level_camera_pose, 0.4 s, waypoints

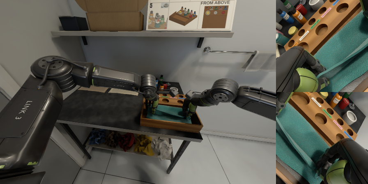R 260 387 327, -4 98 -17, -8 17 98, 0, tips 15 46 121, 21 58 126, 4 57 125, -12 53 122, -28 55 109. L 89 394 365, 0 98 -18, -37 -17 -91, 0, tips 16 -39 125, 22 -51 126, 5 -49 125, -13 -50 122, -28 -51 110. Base. Head 8 35. Camera 444, 0 58 81, 100 0 0
R565597332496598483492517598000t500500500i500500500m500500500r500500500l500500500 L522599341500598482463483409000t500500500i500500500m500500500r500500500l500500500 B500500500 E500500

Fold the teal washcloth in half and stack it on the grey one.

R565597332496598483492517598039t500474504i500515500m500516501r500519500l500520500 L522598341500599483462485409039t499519500i499477499m499475500r500477500l500479500 E500501
